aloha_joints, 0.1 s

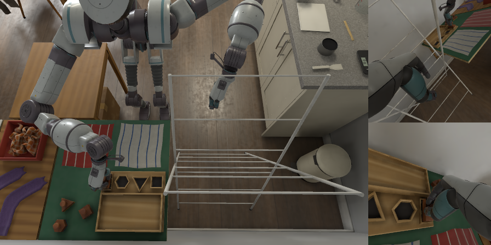R joints 93 32 -65 107 31 -103 83, 777 -88 67, -1 0 -100, 90 -44 -1, 14, tips 24 42 152, 29 71 153, 6 81 155. L joints 93 124 -67 141 102 -40 -5, 396 455 192, 0 0 -100, -93 38 -1, 28, tips 21 -24 153, 22 -91 154, 8 -54 93. Torso joints 377. Base. Camera 924 312 1210, -37 -1 -93, -1 100 -1
[1.616, 2.173, -1.169, 2.463, 1.786, -0.693, -0.090, 0.23, 0.021, -0.024, 0.153, 0.022, -0.091, 0.154, 0.008, -0.054, 0.093, 1.623, 0.559, -1.133, 1.859, 0.547, -1.804, 1.452, 0.11, 0.024, 0.042, 0.152, 0.029, 0.071, 0.153, 0.006, 0.081, 0.155, 0.377, 0.000, 0.000, 0.000]

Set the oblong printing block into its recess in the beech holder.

[1.616, 2.173, -1.169, 2.462, 1.786, -0.692, -0.092, 0.23, 0.022, -0.025, 0.153, 0.021, -0.091, 0.154, 0.008, -0.054, 0.093, 1.625, 0.559, -1.134, 1.860, 0.548, -1.810, 1.453, 0.37, 0.021, 0.025, 0.153, 0.029, 0.089, 0.154, 0.006, 0.091, 0.154, 0.377, 0.000, 0.000, 0.000]
